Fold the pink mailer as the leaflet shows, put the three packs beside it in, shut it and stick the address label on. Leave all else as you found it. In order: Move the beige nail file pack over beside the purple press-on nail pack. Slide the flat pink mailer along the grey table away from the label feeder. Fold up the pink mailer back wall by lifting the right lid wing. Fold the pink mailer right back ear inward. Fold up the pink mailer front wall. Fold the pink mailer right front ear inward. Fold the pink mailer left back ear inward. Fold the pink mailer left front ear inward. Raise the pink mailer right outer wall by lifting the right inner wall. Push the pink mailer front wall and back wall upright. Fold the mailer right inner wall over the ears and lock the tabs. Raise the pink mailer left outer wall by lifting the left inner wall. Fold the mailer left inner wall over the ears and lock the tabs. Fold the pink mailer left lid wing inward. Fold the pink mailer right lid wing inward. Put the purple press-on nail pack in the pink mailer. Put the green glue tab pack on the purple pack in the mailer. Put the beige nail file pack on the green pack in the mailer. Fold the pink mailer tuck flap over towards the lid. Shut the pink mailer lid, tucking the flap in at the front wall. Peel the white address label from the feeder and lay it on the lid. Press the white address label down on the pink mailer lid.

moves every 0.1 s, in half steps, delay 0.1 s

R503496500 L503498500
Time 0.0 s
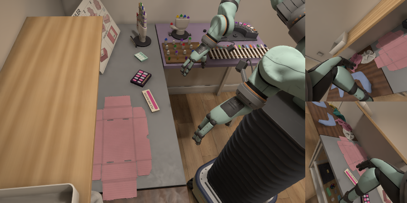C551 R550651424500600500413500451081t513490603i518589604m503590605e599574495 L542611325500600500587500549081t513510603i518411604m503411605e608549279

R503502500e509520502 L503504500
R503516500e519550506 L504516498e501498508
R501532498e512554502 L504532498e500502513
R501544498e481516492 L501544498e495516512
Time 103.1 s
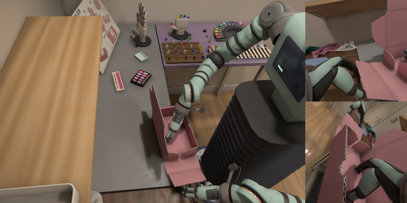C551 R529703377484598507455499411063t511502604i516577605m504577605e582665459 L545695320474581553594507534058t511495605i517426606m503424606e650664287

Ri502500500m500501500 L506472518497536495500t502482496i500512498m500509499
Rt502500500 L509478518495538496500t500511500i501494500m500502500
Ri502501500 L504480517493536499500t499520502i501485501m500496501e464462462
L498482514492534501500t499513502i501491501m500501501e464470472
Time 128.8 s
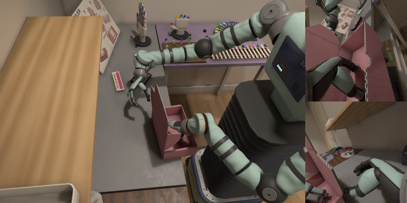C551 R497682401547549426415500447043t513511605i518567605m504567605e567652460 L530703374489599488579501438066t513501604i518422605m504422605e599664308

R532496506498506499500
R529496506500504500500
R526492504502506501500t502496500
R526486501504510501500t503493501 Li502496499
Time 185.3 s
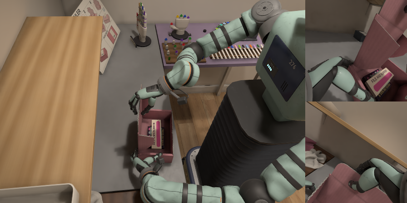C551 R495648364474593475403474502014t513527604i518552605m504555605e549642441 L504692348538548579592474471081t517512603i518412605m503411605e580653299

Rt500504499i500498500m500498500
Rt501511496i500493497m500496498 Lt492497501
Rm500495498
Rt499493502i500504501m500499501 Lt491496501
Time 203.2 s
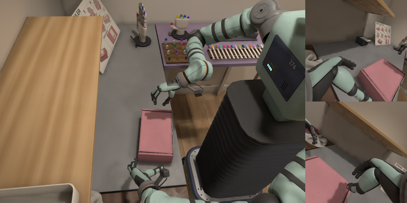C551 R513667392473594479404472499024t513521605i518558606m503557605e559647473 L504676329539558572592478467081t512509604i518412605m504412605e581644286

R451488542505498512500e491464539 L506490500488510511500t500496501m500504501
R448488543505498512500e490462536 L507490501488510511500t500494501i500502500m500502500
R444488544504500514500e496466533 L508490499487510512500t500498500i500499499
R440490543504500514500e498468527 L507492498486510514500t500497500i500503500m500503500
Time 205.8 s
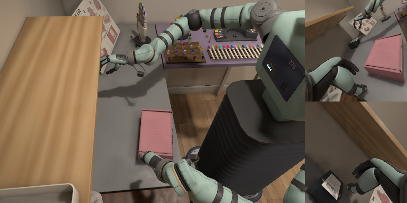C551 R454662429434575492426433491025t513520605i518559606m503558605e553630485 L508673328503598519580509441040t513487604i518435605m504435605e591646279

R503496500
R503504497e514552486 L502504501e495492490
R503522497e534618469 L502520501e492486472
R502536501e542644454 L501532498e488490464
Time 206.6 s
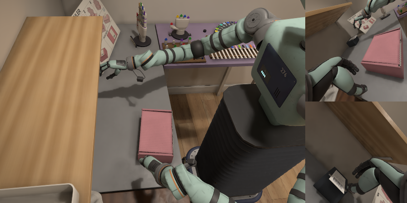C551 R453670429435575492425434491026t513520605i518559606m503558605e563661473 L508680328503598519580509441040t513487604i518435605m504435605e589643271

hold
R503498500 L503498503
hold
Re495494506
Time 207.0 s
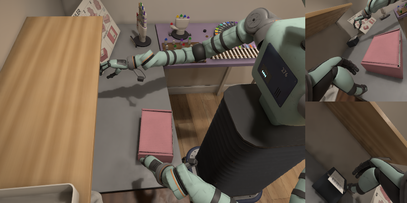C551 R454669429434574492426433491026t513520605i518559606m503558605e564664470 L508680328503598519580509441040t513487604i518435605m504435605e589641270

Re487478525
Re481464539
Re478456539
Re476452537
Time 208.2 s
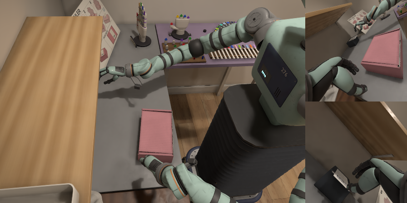C551 R449679428427568492433427493026t513520605i518559606m503558605e560659473 L508680328503598519580509441040t513487604i518435605m504435605e589641270

R472542492499500507500
R473526495499500504500
R473514495
R471502494
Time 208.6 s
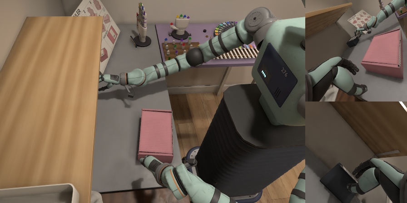C551 R442688426423564491437423493026t513520605i518559606m503558605e558662459 L508680328503598519580509441040t513487604i518435605m504435605e589641270

R476498498
R483496499
hold
R502494501
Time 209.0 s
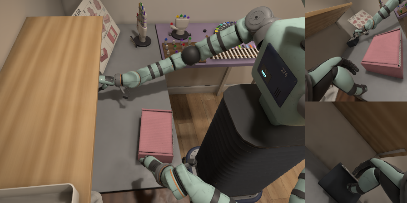C551 R436688426423564491437423493026t513520605i518559606m503558605e551655453 L508680328503598519580509441040t513487604i518435605m504435605e589641270

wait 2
Rt500504500i500496500m500497500
Rt500505499i500496499m500499500
Rt501514497i500490498m500496499
Rt500501500i500498500m500499500
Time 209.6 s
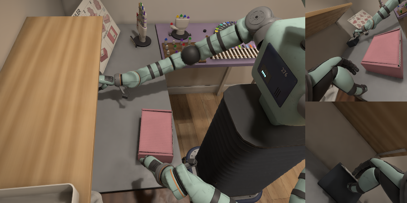C551 R436688426423564492437423493023t513522605i518557606m503557605e551655453 L508680328503598519580509441040t513487604i518435605m504435605e589641270

Rt500504499i500496499m500498499
Rm500499500
Rt500499501i499500500m500498501
Rt500500501i500501500m500496501
Rt500499500i500499500m500501500
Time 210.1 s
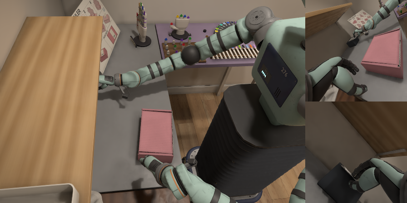C551 R436688426423564492437423493013t513528604i518554605m503555605e551655453 L508680328503598519580509441040t513487604i518435605m504435605e589641270

Rt500504499i500496499m500499499
hold
Rt500504499i500495499m500497499
hold
hold
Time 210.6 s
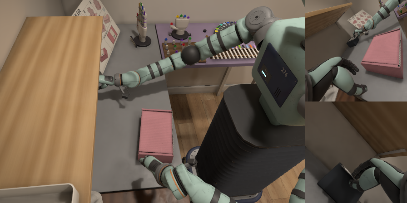C551 R436688426423564492437423493009t513532603i518552605m503554605e551655453 L508680328503598519580509441040t513487604i518435605m504435605e589641270

Rt500501500
Rt500501500
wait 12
R504486501 L500494518494510500500t500497500i500502500m500501500
R504472501 L499490536487520500500t500492499i500505499m500503499
R506462502t500502500i500497500m500498500 L498488540484522500500t500498500i500501500m500501500
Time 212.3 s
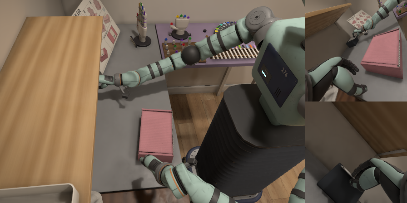C551 R436687426423564492437423493006t513533603i518551605m503553604e551655453 L508680329504598517578508438039t513487604i518435605m504435605e588641271

R509452505t500503499i500497499 L499490541486522501500t501491498i500506499m500504499
R513442503t500504499i500497499m500498500 L502490541486522504500t500500501i500501500m500501500
R513450500t500499502i500499501m500497501 L501490533487518502500t500495500i500504500m500502500
R509472502m500496501 L500494516494510500500t499503501i500499501m500499501
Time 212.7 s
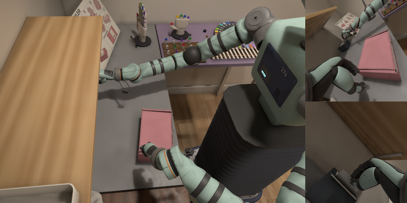C551 R437678426423564491437423493001t513535602i518547604m503551604e554658457 L508678338504600505567501426028t513479604i518440605m504438605e580639275

Rt500499502i500499502m500496501 Lm500501500
Rt500503500i500496500m500495500 Lt500503500
Rt500501500i500497500m500499500
R510494501t500495500i500503500m500503500
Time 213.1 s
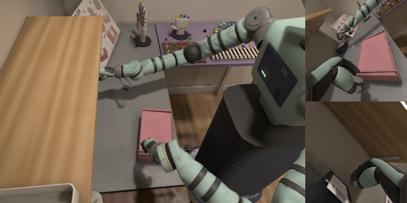C551 R438675426423564492437423493000t513534605i518546606m503546606e554658459 L507678339505600502563499423030t513482604i518439606m504438605e578639277

R523496501t500498500i500501500m500500499
R528496500t500494500i500505500m500504500
R526496501t500499500i500501500m500500499
R524500502t500494500i500506500m500506500
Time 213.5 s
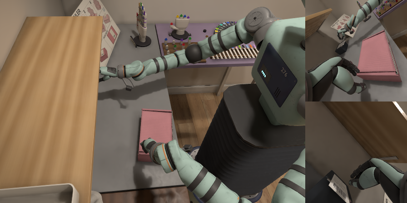C551 R441675426423564492437423493003t513532605i518547606m503547605e557660462 L507678339505600503563499423031t513482604i518439606m504439605e578639277

R526506504501500496500t500498500i500503500m500502500
R526510504501500493500t500494500i500505500m500506501
R525516505501500493500t500497500m500503500
R519514506501500493500t500494500i500505500m500505500
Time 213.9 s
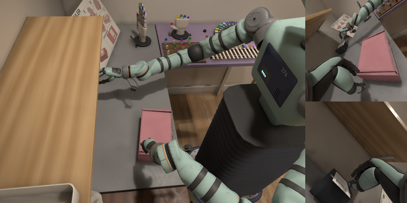C551 R446676426425565492435424493011t513528605i518551606m503551605e560661466 L507678339505600503563499423031t513482604i518439606m504439605e578639277

R515512504501500493500t500493500i500507500m500506500
R510506503
hold
hold
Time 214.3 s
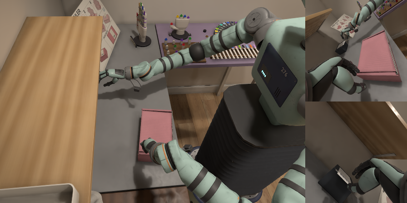C551 R450680427428569492431428493025t513520605i518559606m503558605e562662469 L507678339505600503563499423031t513482604i518439606m504439605e578639277

Rm500501500
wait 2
R492506501499500510500
R480518502497502519500e504522443
R480530499497500519500e500518435
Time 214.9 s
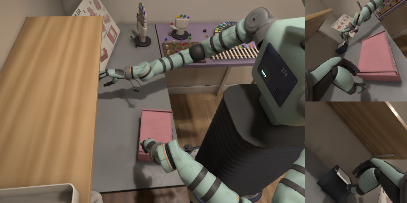C551 R449681427426567492433426493028t512519605i518560606m503560605e562663466 L507678339505600503563499423031t513482604i518439606m504439605e578639277

R481530494498500514500e484498450
R478520492501500511500e466474472
R474506494501498511500e454458480
R473498498499500507500t500502500i500498500m500499500
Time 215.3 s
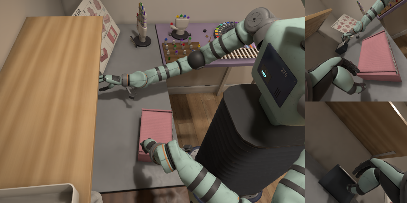C551 R443687426419558492442419494028t512519605i518560606m503560605e559663456 L507678339505600503563499423031t513482604i518439606m504439605e578639277

R477496499499500504500t501506499i500495499m500498499
R486496498t500501500i500498500m500499500
Rt500501500m500499500
R502494501t500499500i500501500
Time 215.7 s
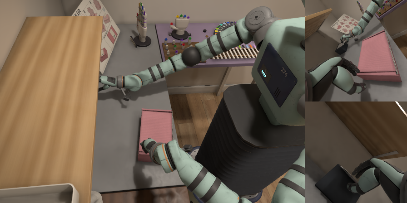C551 R437688426417555491446416494023t513522604i518557605m503559605e551655451 L507678339505600503563499423031t513482604i518439606m504439605e578639277

Rm500499500
Rt500501500i500498500m500498500
Rt500505499i500496499
Rt500502500i500498500m500498500
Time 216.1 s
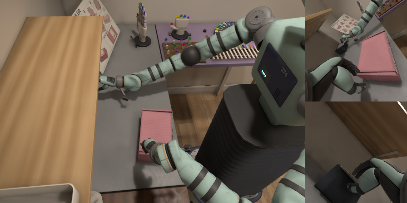C551 R437688426417555491446416494023t513522604i518557605m503558605e551655451 L507678339505600503563499423031t513482604i518439606m504439605e578639277

Rt500503499i500497499
Rt501512497i499492498m500495499
Rt500499500i499500500m500499500
Rt501509498i500495499m500496499
Rt499496502i501503502m500499501
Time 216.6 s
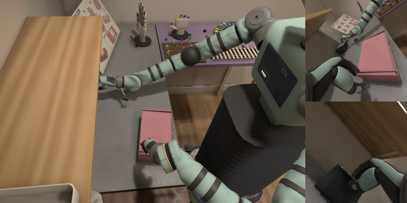C551 R437688426417555491445416494009t513530603i517550604m503554605e551655451 L507678339505600503563499423031t513482604i518439606m504439605e578639277

R504494501t500504499i500497499m500498499
Rt501513495i499491497m500494498
Rt499496501i500502500m500501500
Rt499496502m500499501
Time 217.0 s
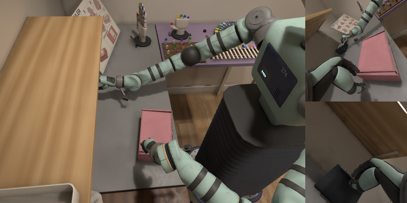C551 R437688426417555491445416494004t513533602i517549604m503551604e551655451 L507678339505600503563499423031t513482604i518439606m504439605e578639277

Rt500498501i500501500
Rt501511496i500491497m500496498
Rt503523489i499483493m501492496
Ri499485494
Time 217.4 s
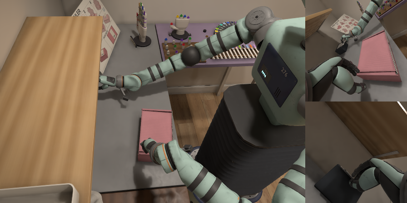C551 R437688426417555491445416494004t513533603i517549604m503550605e551655451 L507678339505600503563499423031t513482604i518439606m504439605e578639277

Rm501492496
R504498501500500500500t502516492i500486494m500491496
Ri501485494
hold
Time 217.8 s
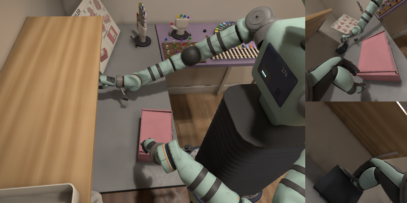C551 R437687426417554491446416494000t513538601i516547603m504549604e551655451 L507678339504600503563499423031t513482604i518439606m504439605e578639277

R506500502t503517491i501486494m500492497
hold
hold
hold
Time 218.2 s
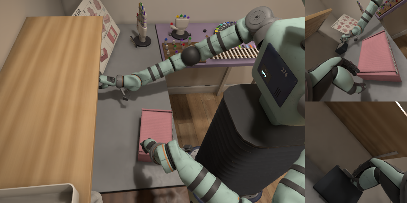C551 R437687426416554491446416494000t513537601i517547604m504548604e551655451 L507678339505600503563499423031t513482604i518439606m504439605e578639277

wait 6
R502492501500502487500 L501494517493510502500t500499500i500501499m500502500
R500480503502502476500 L503490534487518502500t500495499i500504499m500501500
R503464503502500479500t503518491i500484493m500491497e520524498 L501490533490516502500t500499500i500501500
R507448504501498493500e517518504 L501492517496508502500t500496499i500502500
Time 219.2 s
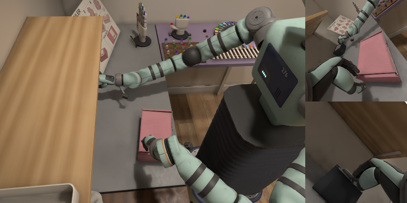C551 R436685426421561492439421494000t513538601i517546604m504548604e553657452 L507677342504600498558496419028t513481604i518440605m504440605e575638279

R513436503e507504529 Lt501490498i500506499m500503500
R517430501i503483492m501495498e500490550 Lt500501500i500499500m499500500
R518430500500500497500t503517492i503482491m501494497e495482553 Lt500504501
R520430501e493478552
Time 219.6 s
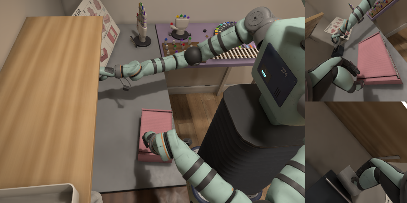C551 R438673426423564492437423493000t513539601i514546604m503545604e555659459 L507677344503600496555495417019t513475603i518444605m504441605e574637280

R528442498500500497500e498484543 L500498500
R539458488e509500526
R553470471499500502500
R571476453497502503500
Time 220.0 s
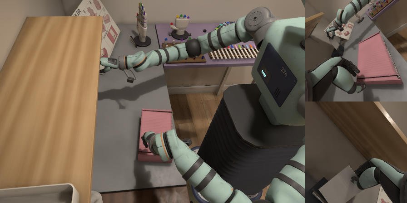C551 R444662425425565493435424493000t514539601i516546604m504545604e556656468 L507677344503600496555495417028t513481604i518440605m503440605e574637280

R580482439499504504500
R585486433500506506500
R587490435499506504500e539542460
R583496439500506503500e538536461
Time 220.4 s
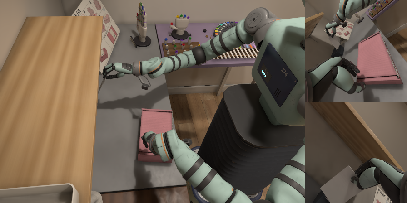C551 R461658413423563494437423495000t514539601i516546604m504545604e565666464 L507677344503600496555495417028t513481604i518440605m503440605e574637280

R580498442500504503500e540536455
R582498441499504504500e540534455
R583498439499506504500e534524463
R583498442499506504500t501516492i500481490e519512474
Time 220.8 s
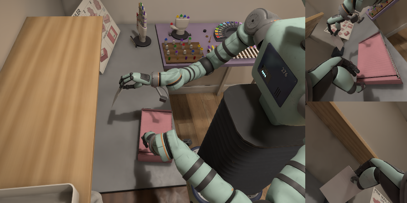C551 R479657399421561497439421498000t514539601i516546604m504545604e574674455 L507677344503600496555495417028t513481604i518440605m503440605e574637280

R583498442499504504500e510506479
R582502441500504503500e519510469
R579502444500504503500e530514455
R576502447500504503500i498483491e536516454
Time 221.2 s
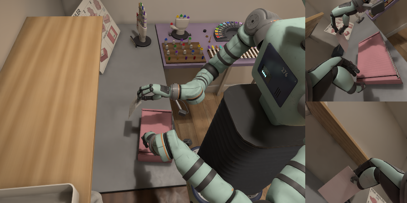C551 R495657388419559500441419500000t514539602i518546604m504546604e578677449 L507677344503600496555495417028t513481604i518440605m503440605e574637280

R558502460500502503500
R532500477
R514498493
R506498500500500500500
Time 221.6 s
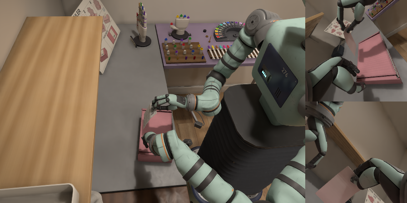C551 R510658377418557502443418501000t514539602i519545604m504546605e585679441 L507677344503600496555495417028t513481604i518440605m503440605e574637280

R502498501
hold
hold
hold
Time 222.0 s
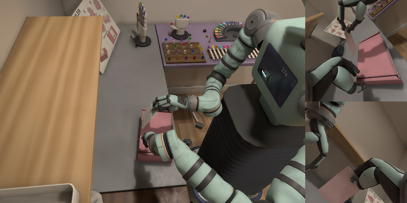C551 R510658377418557502443418501000t514539602i519545604m504546605e585679441 L507677344503600496555495417028t513481604i518440605m503440605e574637280

hold
R502498504
hold
hold
hold
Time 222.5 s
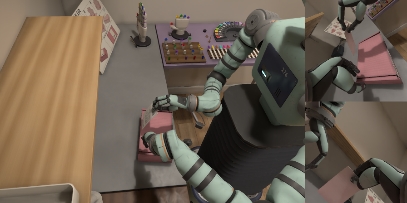C551 R510658377418557502443418501000t514539602i519545604m504546605e585679441 L507677344503600496555495417028t513481604i518440605m503440605e574637280

Re481492507
Re451480521
Re431470528
Re427462527
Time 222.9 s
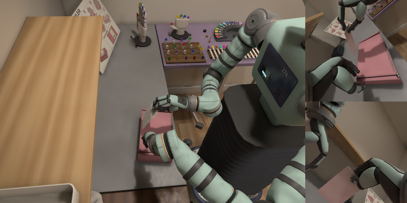C551 R510658377418557502443418501000t514539602i519545604m504546605e580678443 L507677344503600496555495417028t513481604i518440605m503440605e574637280

Re431458523
Re456470512
hold
hold
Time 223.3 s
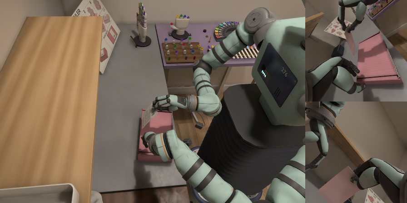C551 R510658377418557502443418501000t514539602i519545604m504546605e567670449 L507677344503600496555495417028t513481604i518440605m503440605e574637280

R504514501503502500500t501516492i498482490
R506530502
R510528503503502500500
R514524502
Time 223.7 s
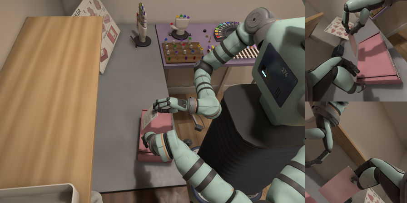C551 R511663377418557504443418500000t513539602i517546604m504546605e568671449 L507677344503600496555495417028t513481604i518440605m503440605e574637280

R520520501e507506504
R523520501
R527524502
R530528502
